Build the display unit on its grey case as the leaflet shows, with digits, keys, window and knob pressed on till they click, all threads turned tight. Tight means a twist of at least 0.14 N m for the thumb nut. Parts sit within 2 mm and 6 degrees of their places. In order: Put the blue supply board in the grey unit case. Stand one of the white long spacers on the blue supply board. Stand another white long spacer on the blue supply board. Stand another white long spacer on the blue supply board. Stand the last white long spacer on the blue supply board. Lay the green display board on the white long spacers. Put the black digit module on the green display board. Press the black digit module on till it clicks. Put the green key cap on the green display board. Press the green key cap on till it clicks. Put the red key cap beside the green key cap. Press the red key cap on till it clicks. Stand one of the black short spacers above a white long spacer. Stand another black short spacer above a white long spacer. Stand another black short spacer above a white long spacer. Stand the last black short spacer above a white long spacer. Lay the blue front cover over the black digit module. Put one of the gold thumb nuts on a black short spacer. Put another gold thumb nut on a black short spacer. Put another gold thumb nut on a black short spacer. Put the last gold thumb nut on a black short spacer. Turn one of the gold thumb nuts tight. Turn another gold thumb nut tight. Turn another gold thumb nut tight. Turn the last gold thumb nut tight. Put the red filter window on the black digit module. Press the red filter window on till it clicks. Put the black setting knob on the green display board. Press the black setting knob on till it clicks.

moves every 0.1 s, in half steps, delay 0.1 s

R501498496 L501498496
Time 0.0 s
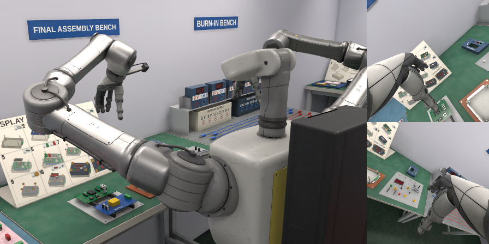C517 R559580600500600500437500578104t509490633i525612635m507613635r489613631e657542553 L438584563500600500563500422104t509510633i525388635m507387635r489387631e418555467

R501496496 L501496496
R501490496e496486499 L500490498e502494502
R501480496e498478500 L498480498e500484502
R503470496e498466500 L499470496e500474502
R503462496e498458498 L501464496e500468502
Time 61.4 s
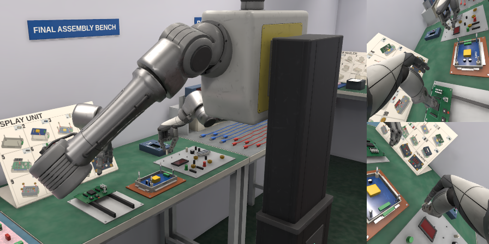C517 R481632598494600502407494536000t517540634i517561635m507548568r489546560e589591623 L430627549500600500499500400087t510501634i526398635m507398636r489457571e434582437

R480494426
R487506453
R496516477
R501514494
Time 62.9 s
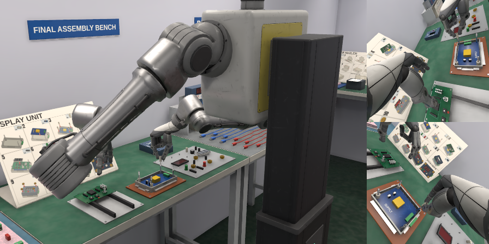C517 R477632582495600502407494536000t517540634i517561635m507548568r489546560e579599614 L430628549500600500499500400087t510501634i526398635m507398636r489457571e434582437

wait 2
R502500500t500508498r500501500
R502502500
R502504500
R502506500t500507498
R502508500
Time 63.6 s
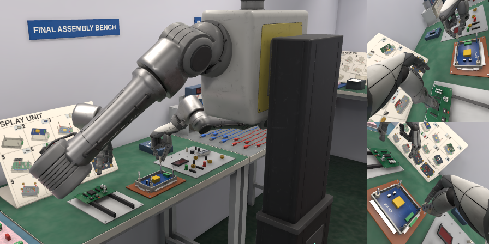C517 R476633582495600502407494536000t517540634i517561635m507548568r489547560e580599614 L430628549500600500499500400087t510501634i526398635m507398636r489457571e434582437

R502510498
R502510498
R502510500
R502510500
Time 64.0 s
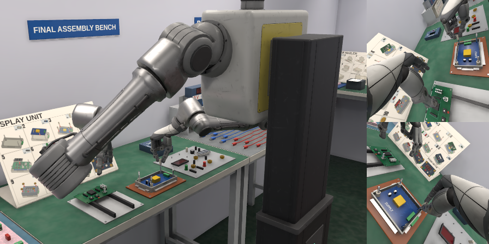C517 R476636582495600502407494536000t517540634i517561635m507548568r489547560e580599613 L430628549500600500499500400087t510501634i526398635m507398636r489457571e434582437

R502510500t500507498
R502508498t500507498
R502510500t500507498
R502510500t500507498
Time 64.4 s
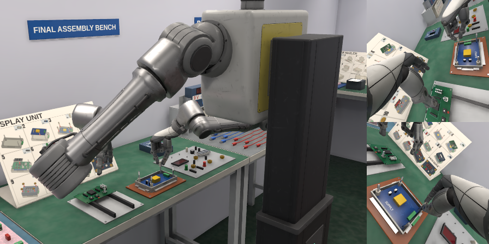C517 R476638582495600502407494536000t517540634i517561635m507548568r489547560e581600613 L430628549500600500499500400087t510501634i526398635m507398636r489457571e434582437

R502510500t500507498
R502510498t500507498
R504510499t500507498
R504510501t500507498
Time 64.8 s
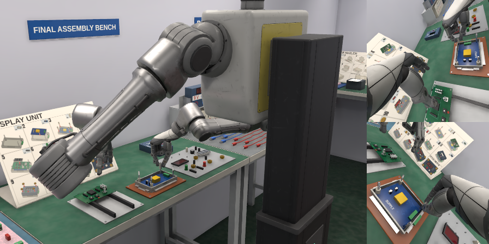C517 R476640582495600502407495536000t517540634i517561635m507548568r489547560e581600612 L430628549500600500499500400087t510501634i526398635m507398636r489457571e434582437

R502508500t500507498e497498504
R502508500t500507498
R502510500t500507498
R502512500t500507498
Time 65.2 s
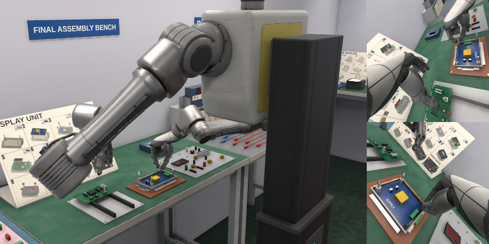C517 R477642582495600502407494536000t517540634i517561635m507548568r489547560e582600612 L430628549500600500499500400087t510501634i526398635m507398636r489457571e434582437

R502510498t500507497
R502506498t500507497
Rt500507498
Rt500507498
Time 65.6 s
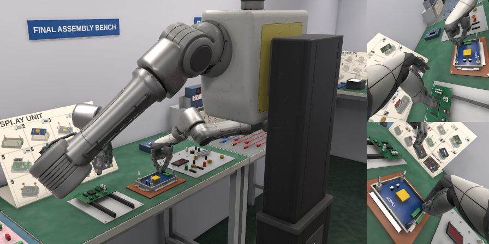C517 R477644582495600502407494536000t517540633i517561635m507548568r489547560e582601611 L430627549500600500499500400087t510501634i526398635m507398636r489457571e434582437

Rt500507498
Rt500507498
Rt500504499i501497499
Rt500501500i500499500
Rt500499500i500501500
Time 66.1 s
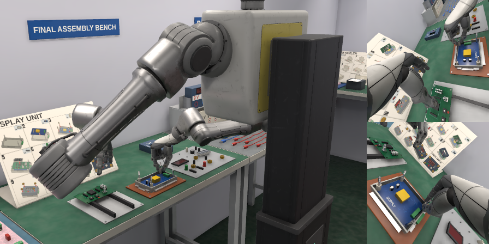C517 R477644582495600502407494536000t517539634i518561635m507548568r489547560e582601611 L430628549500600500499500400087t510501634i526398635m507398636r489457571e434582437

hold
Rt500499500i500501500
hold
R502492500t499497500i499503500
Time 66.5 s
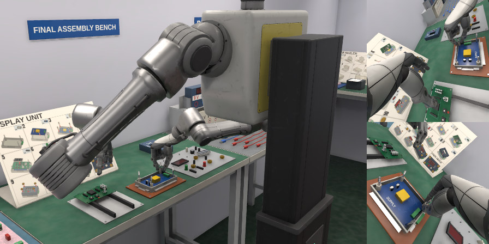C517 R477644582495600502407494536001t517538634i517563635m507548568r489547560e582601611 L430628549500600500499500400087t510501634i526398635m507398636r489457571e434582437

R502476500
R502458500m500500502r500499503
R502446500t500498500i500502500m500500504r500499505
R505446509500498500500m500499504r500499506e489480527
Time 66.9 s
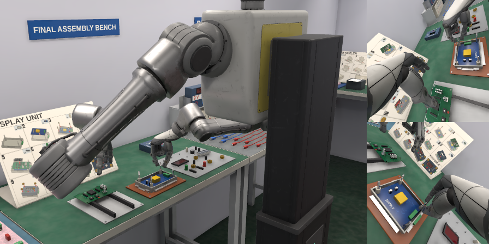C517 R477637582494600502407494536006t516535634i517566635m507548570r489546563e581600613 L430628549500600500499500400087t510501634i526398635m507398636r489457571e434582437

R512460526500496498500i500501500m500499508r500499506
R521476554500490498500m500500505r500499505
R533488581500484500500m500501504r500498504
R543496605500480502500m500500502
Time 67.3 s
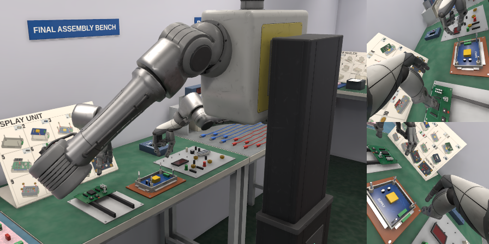C517 R479632590495600502405495531007t516534634i517567635m507547577r489545569e583595619 L430628549500600500499500400087t510501634i526398635m507398636r489457571e434582437

R549502618500478500500t500499500m500499503e579406574
R550508624500478500500m500500502e573396571
R548510624500478500500m500500502
R548512624498476500500
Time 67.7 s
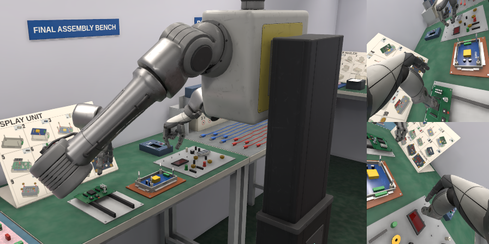C517 R489633614495600501401495516007t516533634i517567635m507547579r489543571e599577634 L431628549500600500499500400087t510501634i526398635m507398636r489457571e434582437

R548514624500476500500
R544514615500478500500
R538514600500482500500
R530512576500486502500
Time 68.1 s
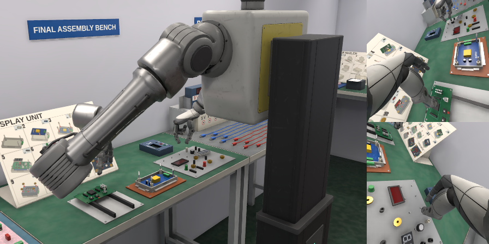C517 R499637641495600500400495498007t516533634i517567635m507547580r489543571e607552645 L431627549500600500499500400087t510501634i526398635m507398636r489457571e434582437

R520512550500492500500
R512508526500496500500
hold
R502500498
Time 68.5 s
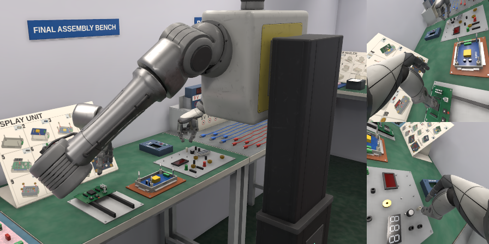C517 R502639649495600499400495494007t516533634i517567635m507547580r489543571e606547647 L431627549500600500499500400087t510501634i526398635m507398636r489457571e434582437

hold
hold
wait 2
R499498496
R499498494
